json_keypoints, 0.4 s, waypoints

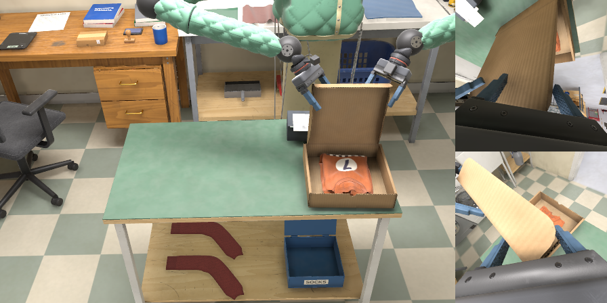R 682 -77 284, 39 58 -72, 80 -60 -5, 90. L 678 102 284, 47 -52 -72, 70 71 -5, 92. Base. Camera 2058 -354 1165, -78 -3 -62, -1 100 -4
{"right": {"points": [635.9, -145.9, 370.1, 638.4, -43.5, 286.8, 726.3, -109.7, 280.9]}, "left": {"points": [621.8, 163.7, 369.9, 717.6, 141.4, 281.1, 638.8, 62.0, 286.7]}, "base": [0.0, 0.0, 0.000]}

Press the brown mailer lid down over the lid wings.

{"right": {"points": [635.7, -145.8, 370.1, 637.9, -42.9, 286.8, 726.8, -110.3, 280.8]}, "left": {"points": [621.2, 163.2, 369.8, 717.3, 141.5, 281.4, 639.1, 61.9, 286.5]}, "base": [0.1, -0.4, 0.000]}
